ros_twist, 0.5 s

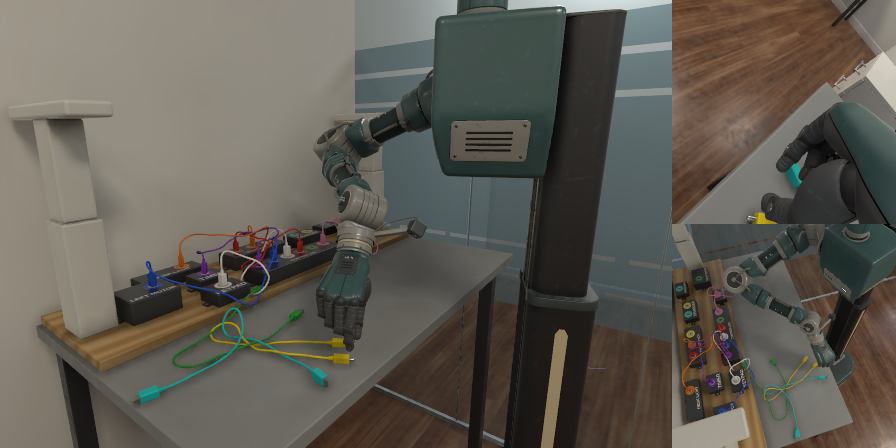R 216 142 63, -1 0 -100, 3 100 0, 11, tips 15 28 125, 15 65 126, 7 43 74, -10 40 66, -21 39 60. Base. Camera 51 730 402, 30 -92 -23, -95 -31 -1

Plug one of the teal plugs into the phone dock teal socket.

twist: {linear: {x: 0.000, y: -0.001, z: 0.000}, angular: {x: 0.00, y: 0.00, z: 0.00}}
gripper: {position: 0.011}
thumb: {thumb_x: 0.000, thumb_y: 0.000, thumb_z: 0.000}
index: {index_x: 0.000, index_y: 0.000, index_z: 0.000}
middle: {middle_x: 0.000, middle_y: 0.000, middle_z: 0.000}
ring: {ring_x: 0.000, ring_y: 0.000, ring_z: 0.000}
little: {little_x: 0.000, little_y: 0.000, little_z: 0.000}
cmd_vel: {linear: {x: 0.048, y: -0.018}, angular: {z: 0.000}}
